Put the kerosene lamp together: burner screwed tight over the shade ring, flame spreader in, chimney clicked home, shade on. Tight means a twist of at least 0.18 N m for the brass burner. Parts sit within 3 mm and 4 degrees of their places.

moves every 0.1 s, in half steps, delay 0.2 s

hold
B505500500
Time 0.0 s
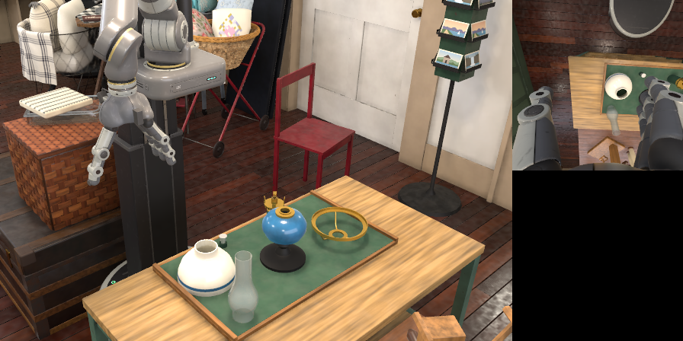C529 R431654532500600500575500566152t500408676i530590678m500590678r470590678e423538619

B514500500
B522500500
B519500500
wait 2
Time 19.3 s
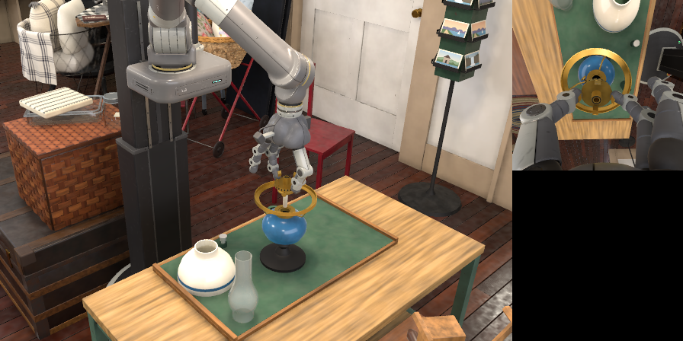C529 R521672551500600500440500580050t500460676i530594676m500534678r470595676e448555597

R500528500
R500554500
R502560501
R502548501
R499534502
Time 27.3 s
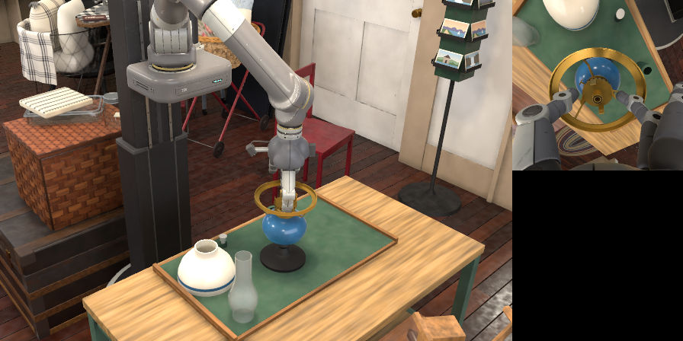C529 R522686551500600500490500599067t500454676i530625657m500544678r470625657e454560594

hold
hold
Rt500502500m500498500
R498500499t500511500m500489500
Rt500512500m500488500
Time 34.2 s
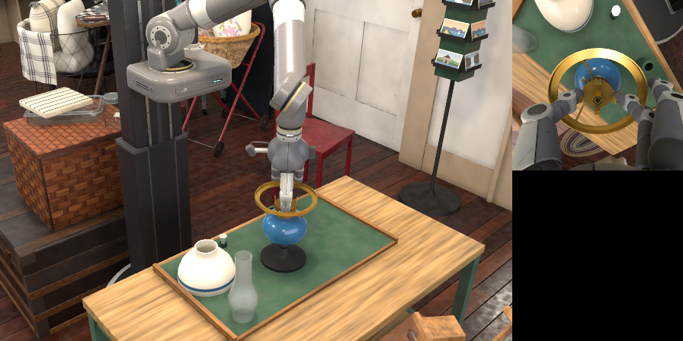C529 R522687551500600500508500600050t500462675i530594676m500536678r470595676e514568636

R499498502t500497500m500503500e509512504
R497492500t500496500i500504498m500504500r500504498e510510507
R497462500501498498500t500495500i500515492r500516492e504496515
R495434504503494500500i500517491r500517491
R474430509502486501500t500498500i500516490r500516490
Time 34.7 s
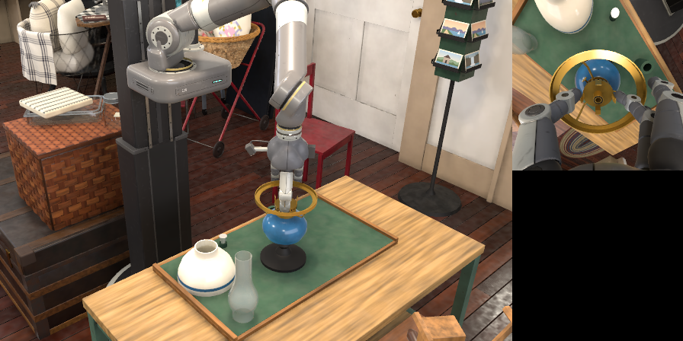C529 R522686551500600501507499600059t500458675i530596675m500541678r470597675e516572638

R448444515502480501500i500515490r500513490
R421468525502478501500i500513491r500513490
R403490530502476501500i500510492
R400514530503476502500
R404536528503478502500i500503497r500501499
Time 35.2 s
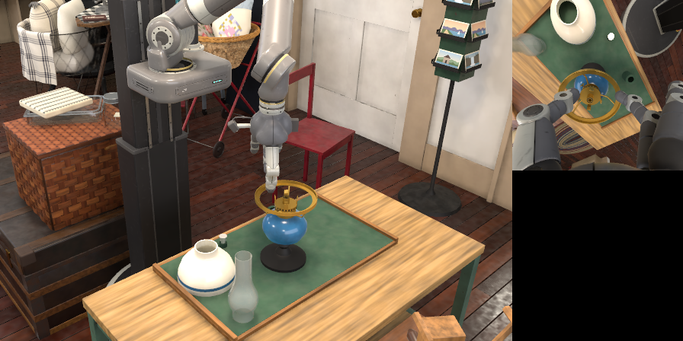C529 R508671555500600502491498600063t500456675i530622660m500542678r470622660e510560642

R416560526503478502500i500503497e475488470
R428576523502476501500i500503497e477498457
R445588515502476501500i500503497r500502498e487516449
R462598512502478501500i500503497r500503497
R480604508502478501500i500503497
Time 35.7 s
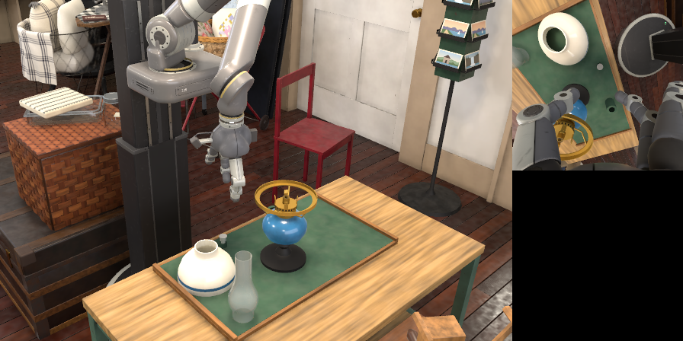C529 R485686562498600504468496595063t500456675i530620661m500542678r470622659e502554636

R492602501500476500500
R497584500500476500500i500503497r500504496
R499560502500480500500i500506494
R502538501500486500500
R500522500
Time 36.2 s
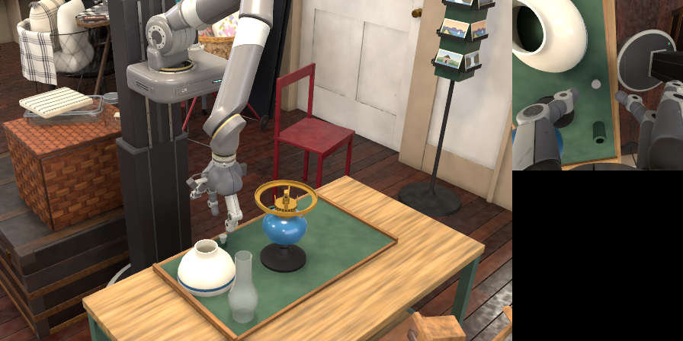C529 R481712563497600505448494585063t500456675i530618663m500542678r470622659e503566621

R500508500500498500500
R500502500
hold
hold
R498520499t500504500m500496500r500503498
R497540500t500512500m500488500
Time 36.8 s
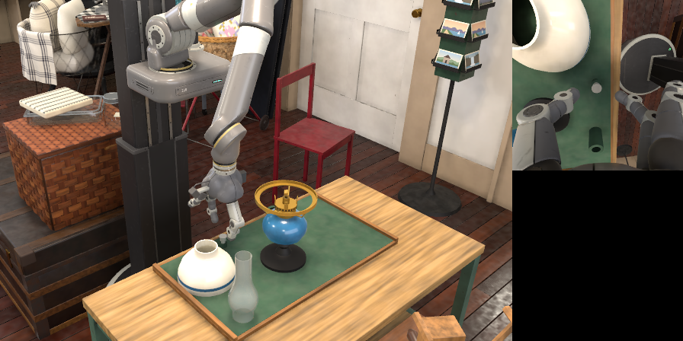C529 R481716563496600505444494583063t500456675i530619662m500542678r470622659e503570618

R497542500m500488500
R500532500t500511500m500488500
R500520500t500511500m500488500
R500512500t500511500m500488500
R500506500t500511500m500488500
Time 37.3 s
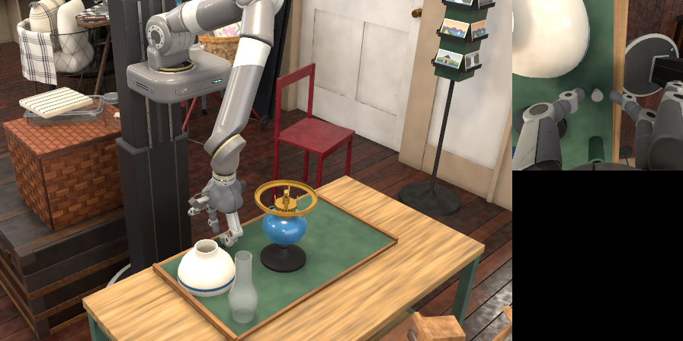C529 R481724563496600505444493583041t500466676i530619662m500530678r470624657e504575614

Rt500511500m500495500
Rt500504500m500495500
Rt500504500m500496500
Rt500501500m500496499
Rt500504498i500503497m500492496r500496504
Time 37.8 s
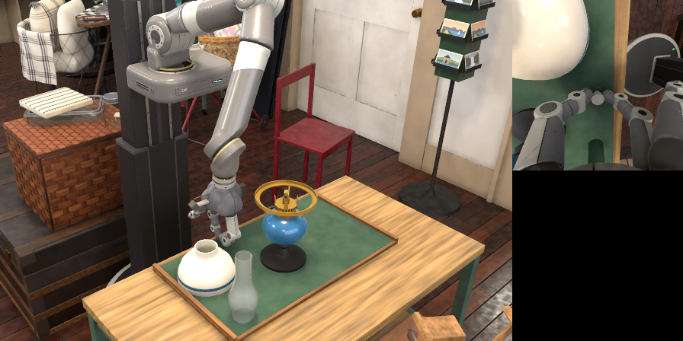C529 R481726563496600505444494583015t500480676i530619662m500518678r470625657e504576613

Rt500508497i500499501m500487494r500493506
Ri500495504r500493506
R500496500t500509497i500494504r500492506
R500476500i500494505r500492506
R500450500500498500500t500508497i500494504r500492506
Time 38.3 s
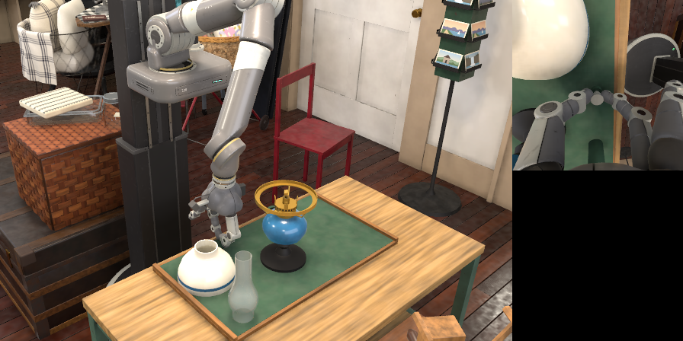C529 R481726563496600505444494583012t500480676i530616664m500515677r470619662e504576613

R502422501500496500500i500492505r500492505
R500404500500496500500r500492505
R500396500500496500500i500495503r500492505
R500394500502494501500i500496502r500492505
R503396500502494501500
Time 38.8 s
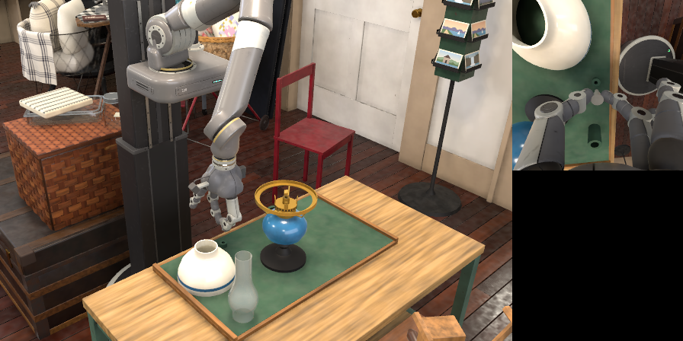C529 R481710563496600504442494581011t500481675i530605672m500515677r470607670e502565621

R510396497502496501500i500497502
R525400493502496501500i500496502r500499500
R542408486502494501500
R564426479502494501500i500499500m500488496r500499500
R580444473502494501500i500499500r500497501
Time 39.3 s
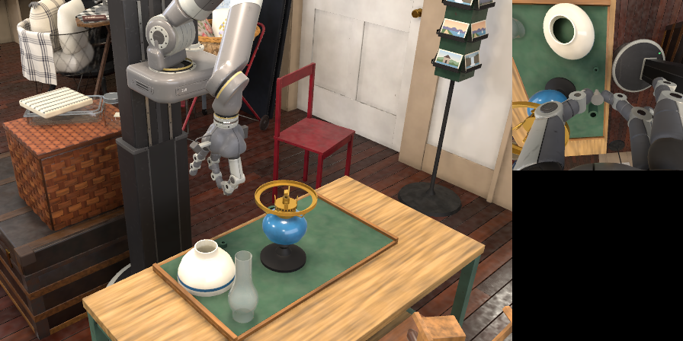C529 R483681563496600504438494579011t500481675i530601674m500515677r470599675e497549635

R592466470500494500500
R598486469501494498500i500497501r500497501
R600506470501494498500
R594520471500494500500
R571530479
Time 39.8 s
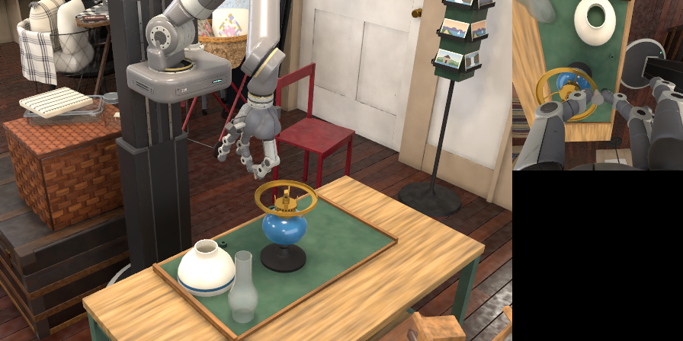C529 R505668556496600505434494575012t500481675i530597675m500516678r470596676e501551639

R544530487498496499500
R517524493500496497500
R504518498
R500510500
hold
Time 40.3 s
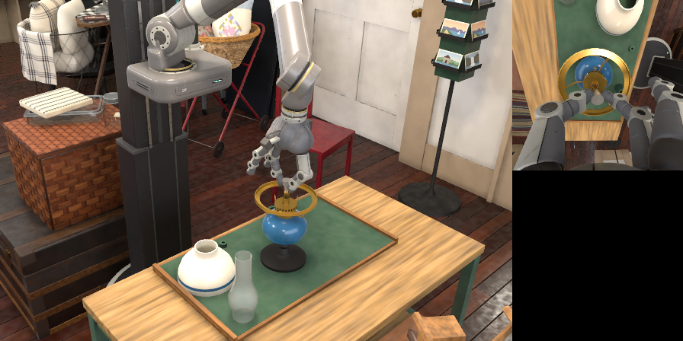C529 R522675551495600505431493572011t500481675i530595676m500516678r470595676e508561634

hold
hold
R500502497
R500506497
R500508497
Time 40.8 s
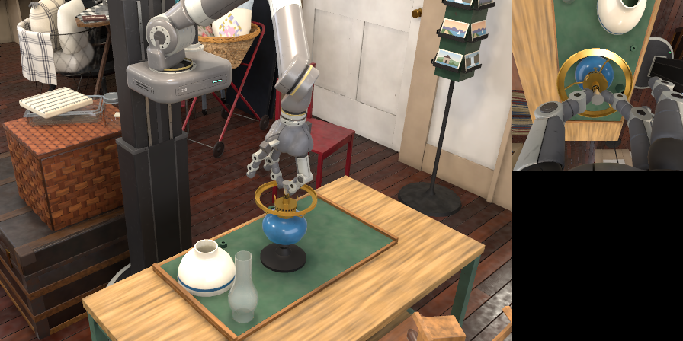C529 R522676551496600505431493572011t500481675i530595676m500516678r470595676e508562634

R500508500
R500508500
R500508500
hold
hold
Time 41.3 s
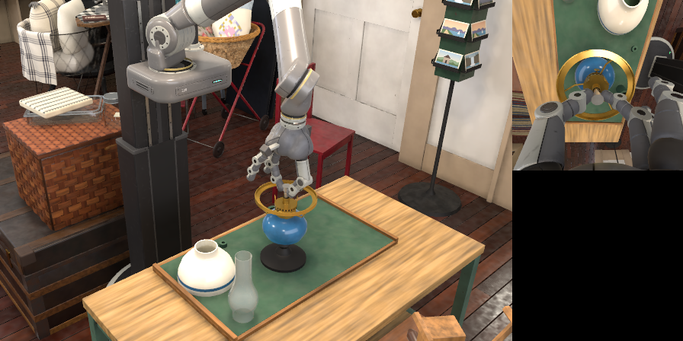C529 R522678550496600505431493572011t500481675i530595676m500516678r470595676e508563633

hold
R499506502
R499512502
R500512500
R500508500
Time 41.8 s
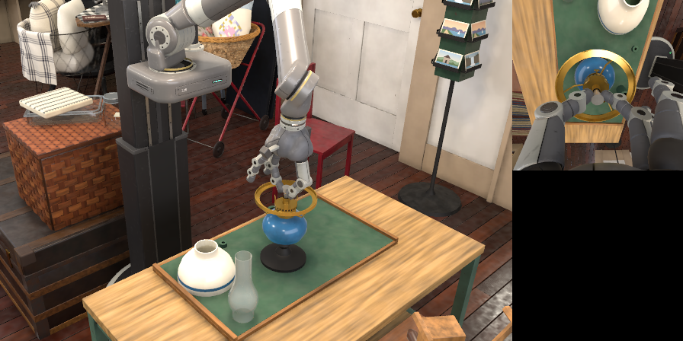C529 R522679551496600505431493572011t500481675i530595676m500516678r470595676e509563633

hold
hold
R500500500500498500500t500506498i500499500m500491497
R500500500498498499500t500502499m500497499
Rt500499500i500501500m500501500
Rt500498500i500501500m500502500
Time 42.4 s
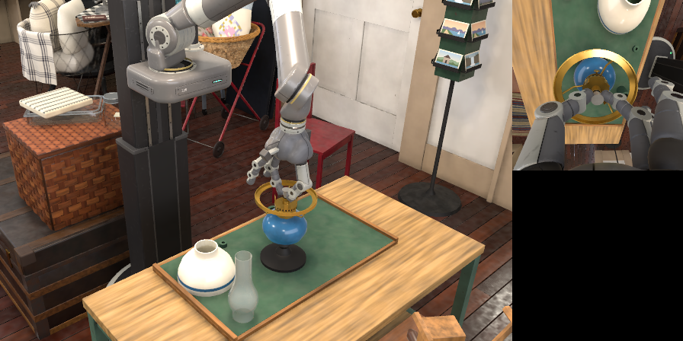C529 R522681551496600505430493572012t500481675i530595676m500516678r470595676e509564632

Rt500497500m500503500
R500500500498500499500t500496500m500504500
Rt500487500i500514492m500513500r500514492
R500496500t500480500i500517491m500520500r500517491
R498476496t500474500i500517490m500525500r500517490
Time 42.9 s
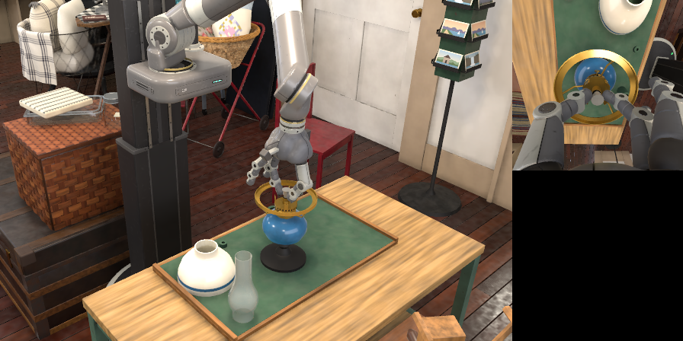C529 R522681551497600504430495571018t500478676i530596676m500519678r470595676e509563633

R495454489498500499500t500472500i500516489m500527500r500515490
R481458465t500479500i500511491m500521500r500513490
R469476436i500509492r500510492
R461492414i500504496
R456498406t500497500
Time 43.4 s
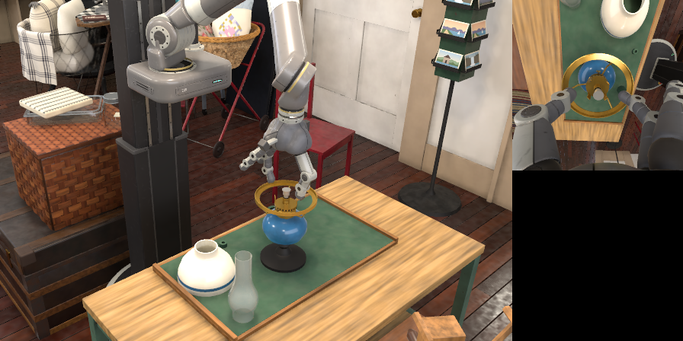C529 R520673547497600502430496571082t500447676i530620661m500552679r470619662e506561633

R454502406498500499500r500502499
R455504404497500498500
R456508406
R455512404
R456514406497500498500r500502498
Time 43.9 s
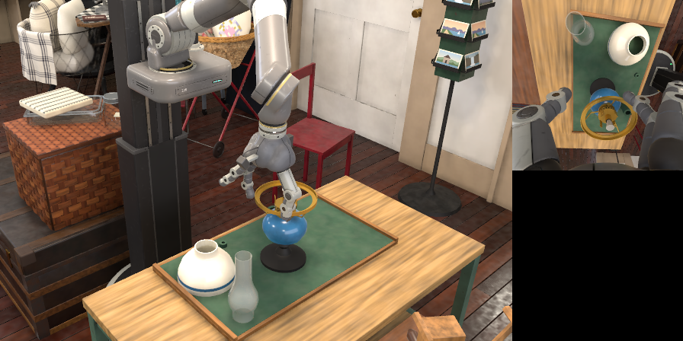C529 R508673522497600503430496571093t500441676i530620661m500557678r470625657e500571613

R459516412r500502498
R468520434
R480524456497502498500
R493520478r500503497
R499514494497500498500
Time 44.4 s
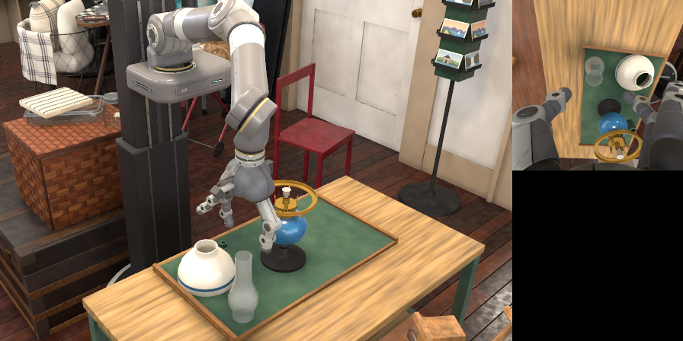C529 R497677499498600502430497571093t500441676i530620661m500557678r470623659e487588593

R500508500
hold
hold
R500530500t500504500m500496500r500502498
R499562502t500511500m500489500
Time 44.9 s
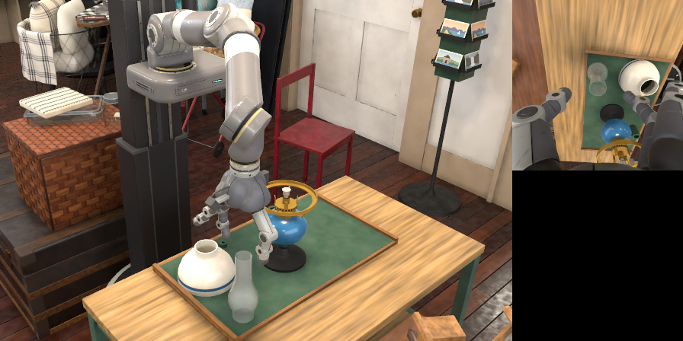C529 R496681496499600500430499572093t500441676i530620661m500557678r470623659e485591591

R497582500t500511500m500489500
R498578499t500510500m500488500
R500564500t500511500m500488500
R503544500t500511500m500488500
R502526501t500512500m500488500
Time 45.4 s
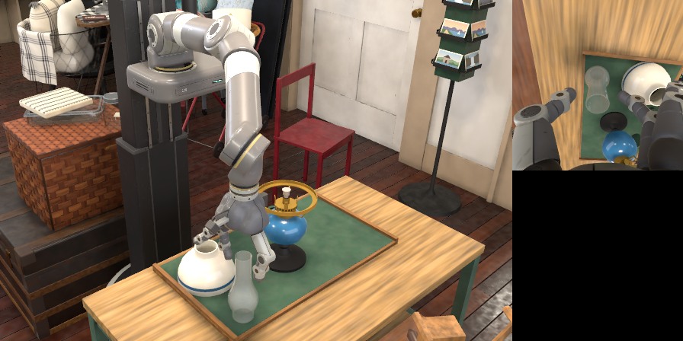C529 R496696496499600501430499572072t500450676i530620661m500546678r470622660e485599589

R500514500t500512500m500487500
R500506500t500513500m500487500
R500502500t500513500m500489500
Rt500508500m500498500
Rt500509497i500503497m500484494r500501499
